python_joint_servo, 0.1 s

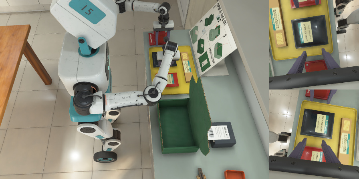R joints 80 -5 -78 66 -97 80 -22, 477 160 76, -1 32 -95, 100 1 -1, 60. L joints 65 61 -59 92 -93 95 -62, 477 347 71, 0 -16 -99, -100 0 0, 60. Torso joints 375. Base. Camera 288 -706 1179, -1 53 -85, 100 -4 -4
right.servo_j([1.394, -0.091, -1.368, 1.143, -1.699, 1.393, -0.379])
right.gripper.move(0.060)
left.servo_j([1.141, 1.068, -1.024, 1.606, -1.621, 1.666, -1.081])
left.gripper.move(0.060)
torso.move(0.375)
base.move(0.000, 0.000, 0.000)

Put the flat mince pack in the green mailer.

right.servo_j([1.380, -0.088, -1.377, 1.146, -1.710, 1.372, -0.378])
left.servo_j([1.129, 1.070, -1.029, 1.611, -1.634, 1.649, -1.082])
